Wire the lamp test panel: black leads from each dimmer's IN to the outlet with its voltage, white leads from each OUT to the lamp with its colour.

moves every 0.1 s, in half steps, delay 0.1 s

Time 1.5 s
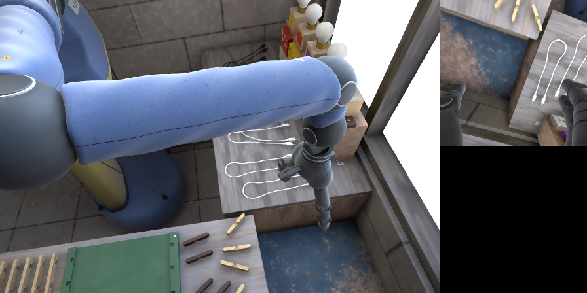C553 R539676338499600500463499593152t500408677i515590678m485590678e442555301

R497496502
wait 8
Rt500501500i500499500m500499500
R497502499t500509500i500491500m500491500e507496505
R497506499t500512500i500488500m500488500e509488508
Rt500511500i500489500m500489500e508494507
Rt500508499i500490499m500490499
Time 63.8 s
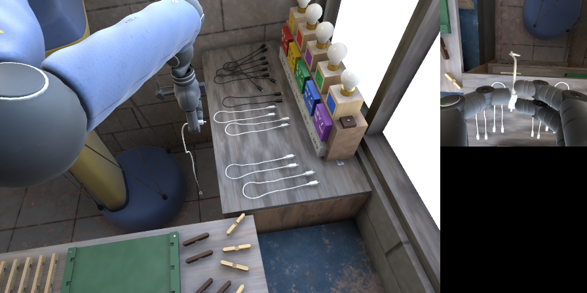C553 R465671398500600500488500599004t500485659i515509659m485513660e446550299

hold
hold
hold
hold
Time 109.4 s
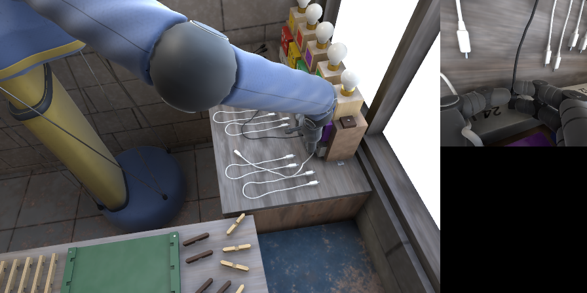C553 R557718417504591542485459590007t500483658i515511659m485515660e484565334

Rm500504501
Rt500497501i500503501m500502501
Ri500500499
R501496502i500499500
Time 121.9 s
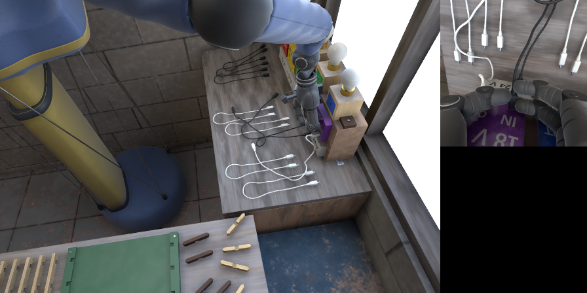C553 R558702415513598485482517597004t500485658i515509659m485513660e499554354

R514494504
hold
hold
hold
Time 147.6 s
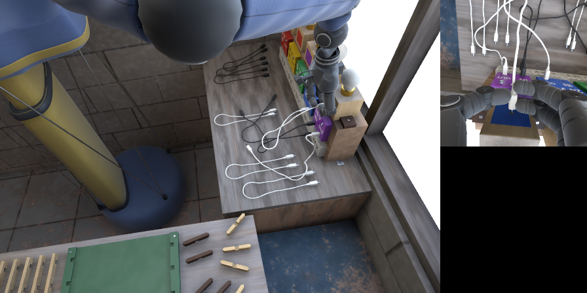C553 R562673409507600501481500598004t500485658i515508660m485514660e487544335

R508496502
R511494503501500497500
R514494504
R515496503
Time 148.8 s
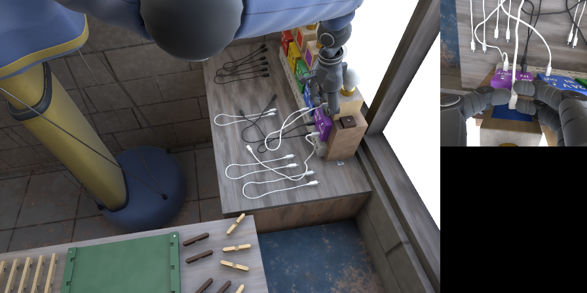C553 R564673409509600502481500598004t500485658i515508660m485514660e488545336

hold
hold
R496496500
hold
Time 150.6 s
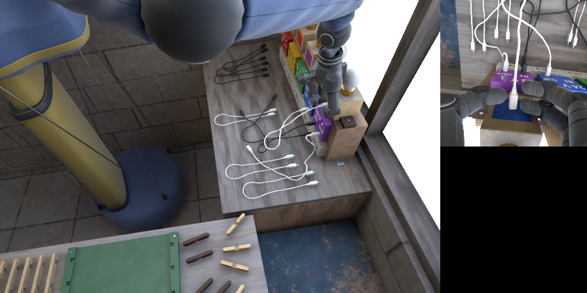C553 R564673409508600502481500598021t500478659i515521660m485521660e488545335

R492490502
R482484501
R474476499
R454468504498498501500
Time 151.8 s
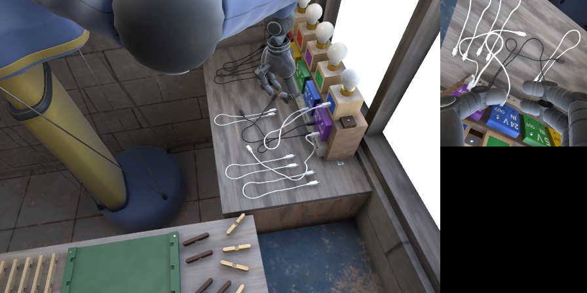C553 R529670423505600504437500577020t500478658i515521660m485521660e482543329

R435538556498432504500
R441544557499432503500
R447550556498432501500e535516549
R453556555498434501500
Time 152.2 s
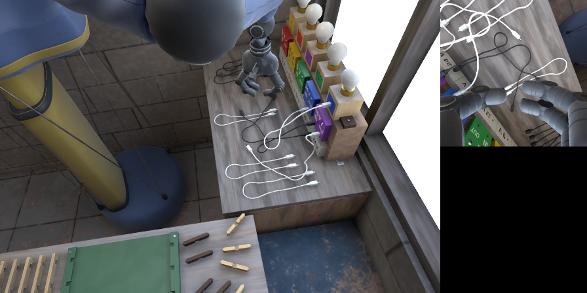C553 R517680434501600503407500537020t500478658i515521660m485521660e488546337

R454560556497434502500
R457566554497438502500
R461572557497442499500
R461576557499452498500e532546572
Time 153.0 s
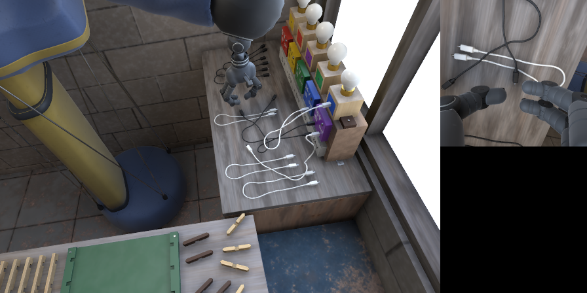C553 R501709457499600500406499467020t500478658i515521660m485521660e504561367

hold
R498498501502500499500
R498496501
hold
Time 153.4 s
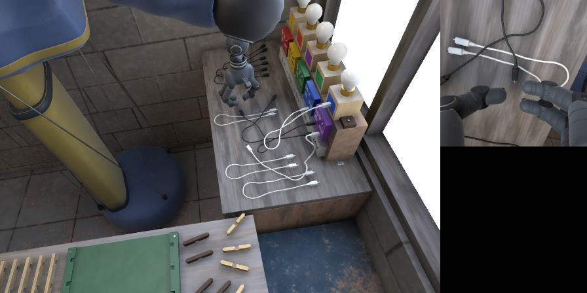C553 R500711459499600500406499466020t500478658i515521660m485521660e505563369

R498504497
R501512490503500501500
R502526480505498501500
R505538472508496502500
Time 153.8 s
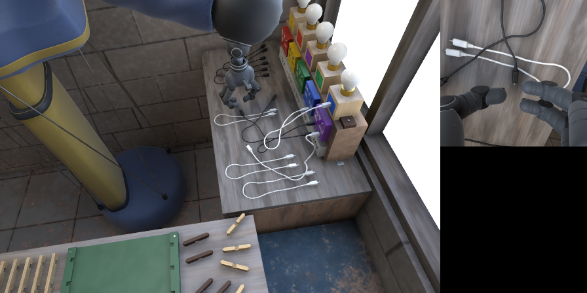C553 R501715457498600502406499465020t500478658i515521660m485521660e503565366

R504540475508498502500
R503534482507500500500
R500528493
R499526498
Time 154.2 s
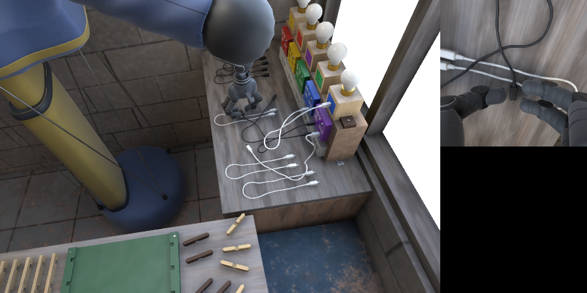C553 R502723453497600507407500464020t500478658i515521660m485521660e500570361

R498520501
R498512501
R498506501
hold
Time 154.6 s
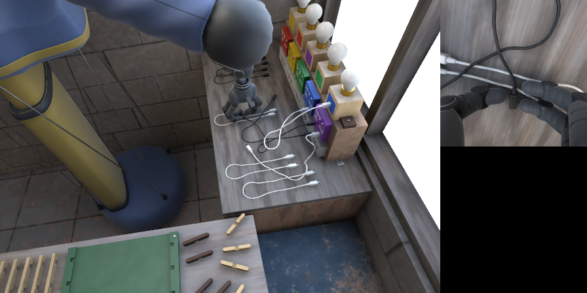C553 R502726453497600507406500465020t500478658i515521659m485521660e500572362

Ri500500501
hold
Rm500499500
Rt500505500i500496501m500495500
R496500500
Rm500495500
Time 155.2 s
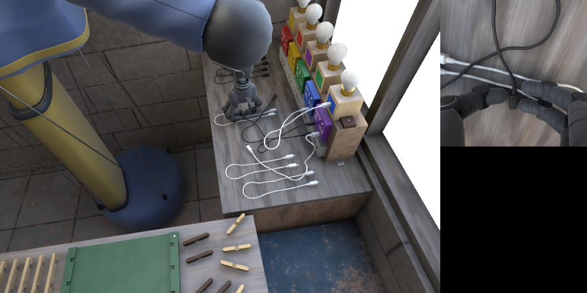C553 R502726453497600507406500465016t500480659i515519659m485518660e500572362

Rt500503500i500496501m500495500
R498498501t500503500i500496501m500495500
Rt500498500i500496501m500500499
Ri500496501m500501500
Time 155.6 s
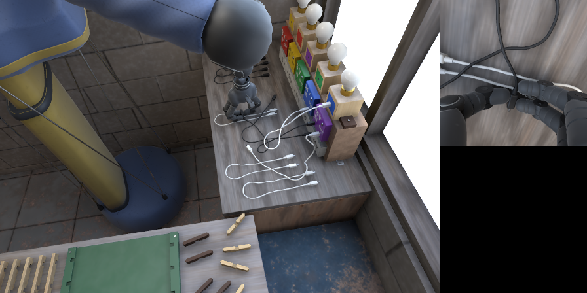C553 R502726453497600507406500465008t500483659i515514660m485514661e500572362

R498500501i500496501
Ri500496501
Ri500496501
Ri500496501
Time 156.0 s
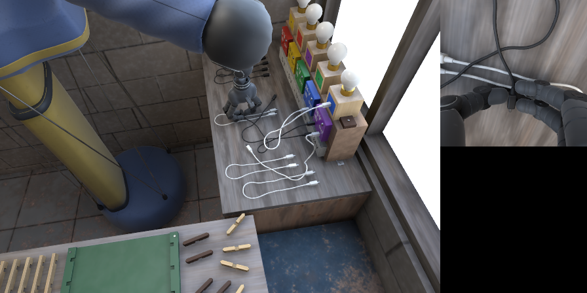C553 R502726453497600507406500465009t500481659i515511660m485515660e500572362

Ri500495501
Rt500506498i500498499m500496498
Rt500513494i500493496m500490495
Rt500519489i500488492m500485492
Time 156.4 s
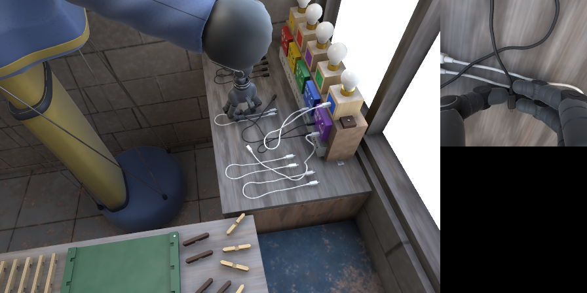C553 R502726453497600507406500465007t500482659i515508660m485514660e500572362

Rt500518489i500487492m500485492
hold
R497498502t500517490i500486492
Rm500485492
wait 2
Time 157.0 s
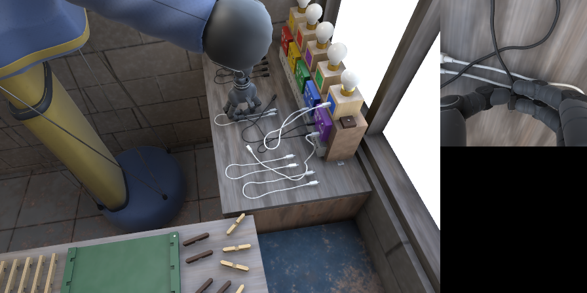C553 R502726453497600507406500465004t500484658i515508659m485513660e500572362

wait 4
R497490502
R495478503
R496458505501508497500
R497442502502520492500
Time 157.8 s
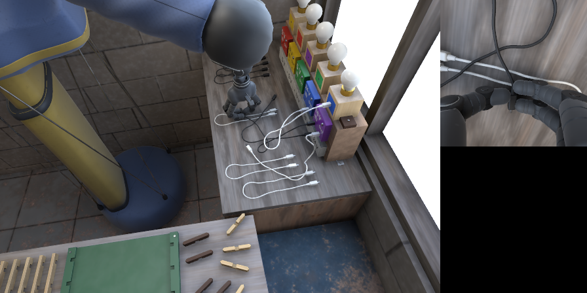C553 R501722453498600507406501467004t500484658i515508659m485513660e500570360

R504432495504538486500
R511434487502554480500e484476461
R520446479500564477500
R527460480498568473500
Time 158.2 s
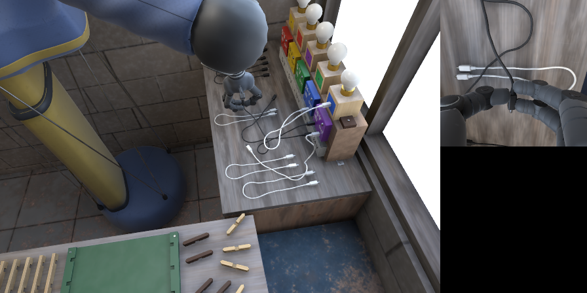C553 R504709450514599507401514502004t500484658i515508659m485513660e497565353

R535474480495568475500
R535482485492564477500
R538492490487562477500
R541498495485562478500
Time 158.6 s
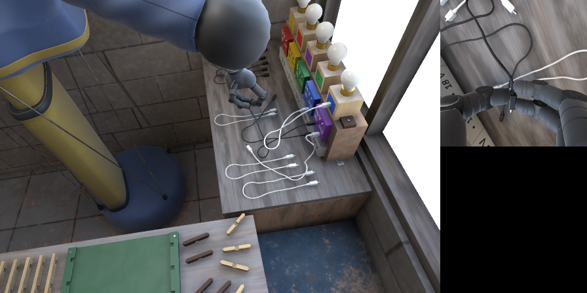C553 R512705446529595494414529542004t500484658i515508659m485513660e499567357

R541504499485562481500
R541508499483560482500
R542512501479558484500e536518631
R548514503479556487500e538490651
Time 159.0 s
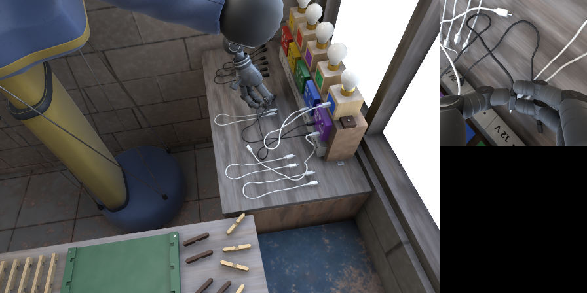C553 R521707444533589470445544571004t500484658i515508659m485513660e506572377

R556516505478556490500e535474662
R562520504480550493500e524476650
R573526502484540496500e514480637
R576526500489526497500e504496599
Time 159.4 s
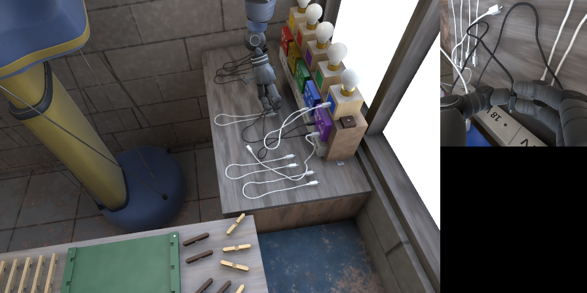C553 R536713444521581445479559578004t500484658i515508659m485513660e514567415

R569526500495512499500
R552520498499504498500
R531512498
R513506499
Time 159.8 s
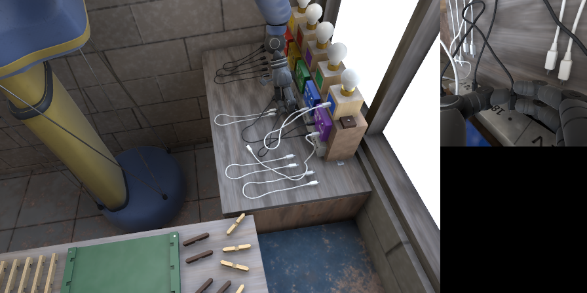C553 R548718443518579442485561578004t500484658i515508659m485513660e514570423

hold
hold
R498496504
hold
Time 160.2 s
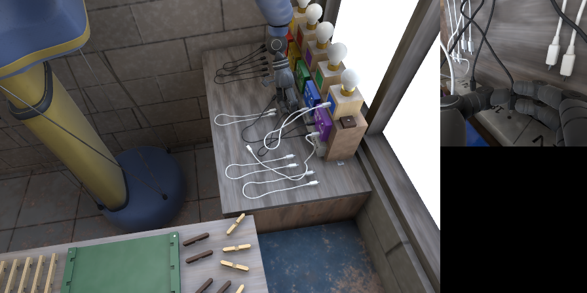C553 R549718443518579442484561578004t500484658i515508659m485513659e514570423

hold
hold
R502496499
R506496499
R509496499
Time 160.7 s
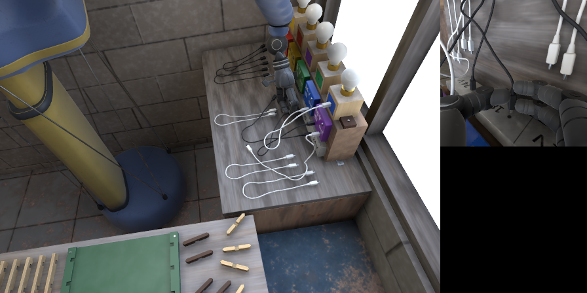C553 R550718443518579442484561578004t500484658i515508659m485513660e514570423

R510496501
R510496501
R508496502
R508496502
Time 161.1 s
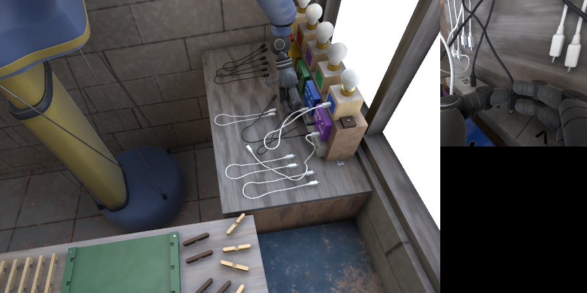C553 R552718443518579442484560578004t500484658i515508659m485513660e514570423

R508496502
R511496503
R514496504
R514494504
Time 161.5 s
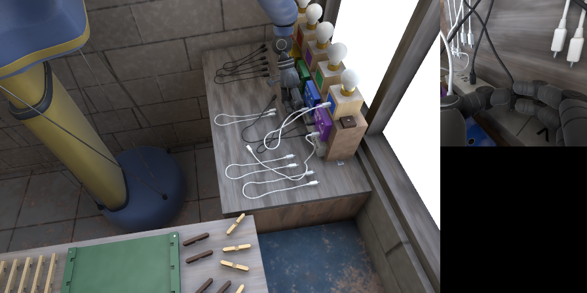C553 R554719443518579442484561578004t500484658i515508659m485513660e513571424

R516494504
hold
hold
R510494501
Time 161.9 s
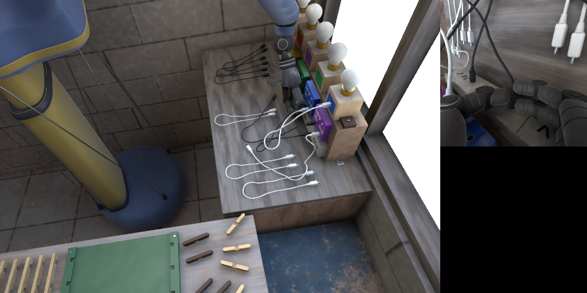C553 R555719443518579442484560578004t500484658i515508659m485513660e513571424

hold
R498496501
hold
hold
hold
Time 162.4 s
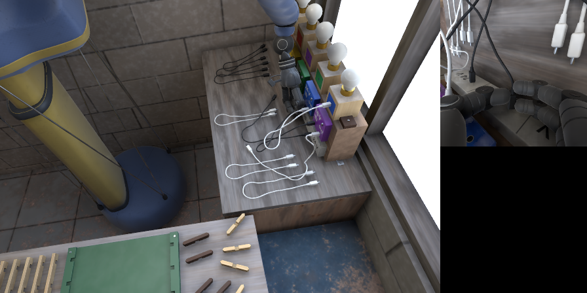C553 R554719443518579442484560578004t500484658i515508659m485513660e513571424

R497496502
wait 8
Ri500487493m500486492
Rt500510494i500494496m500492495
Rt500501499i500504500m500501499
Rt500497501i500509501m500505500
Rt500496501i500510501m500505500
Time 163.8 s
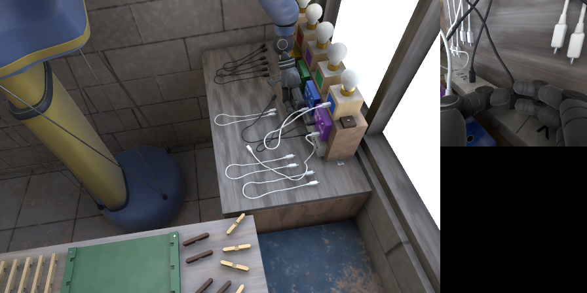C553 R554719443518579442485560578005t500484658i515510659m485513660e513571424

Ri500508501m500505500
Rt500497500i500503500m500502500
Rt500499500
R500496500t500501500i500499500
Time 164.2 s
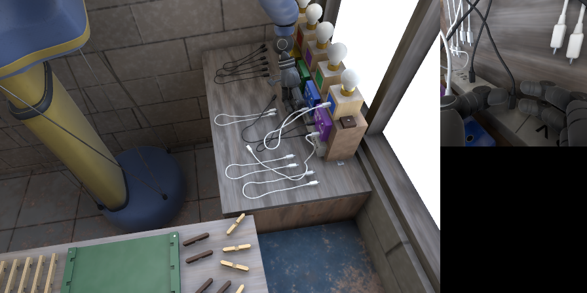C553 R554719444518579442484560578017t500479659i515519660m485519660e513571424

R503494501t500501500
R503492501
R495492503m500499500
R488486507
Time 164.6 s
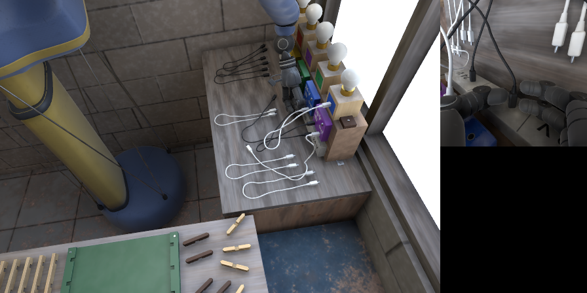C553 R555718443518579442484561578016t500480659i515518660m485519660e513571424

R482478513
R473468525
R458456543503496501500
R449450555509486504500e508448498
